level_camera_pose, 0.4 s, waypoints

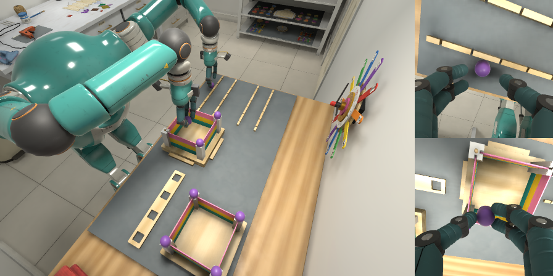R -74 474 445, 1 100 1, 21 -1 98, 17, tips 0 -17 146, 12 17 147, -12 17 147. L 1 595 804, 1 100 1, -20 1 -98, 40, tips 0 29 146, 12 -28 147, -12 -28 147. Camera 651, -2 79 61, 100 3 0
R482618361501600501521499598017t500500500i500500500m500500500 L500649451501600501480501402040t500500500i500500500m500500500

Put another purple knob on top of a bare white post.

R463623363501600501510498599013t500502499i500498499m500498499 Li500499500
